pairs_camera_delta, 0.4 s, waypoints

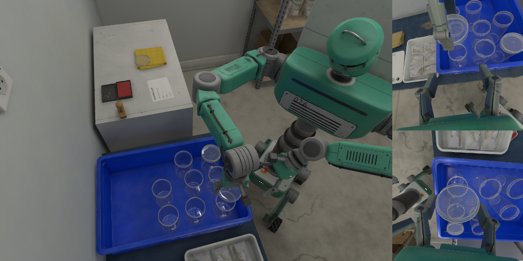R 115 200 825, -2 56 83, -100 5 -6, 80. L 221 179 847, -64 57 51, -29 -80 53, 83. Base. Camera 1044, 2 -56 -83

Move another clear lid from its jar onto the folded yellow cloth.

R: position x=+4 y=+2 z=-2 rotation rx=+0.2 ry=+0.2 rz=+0.5 grip=-10 | L: position x=+3 y=+2 z=-1 rotation rx=+0.2 ry=-0.1 rz=+0.1 | base forward=-28 left=-37 turn_left=-5.1
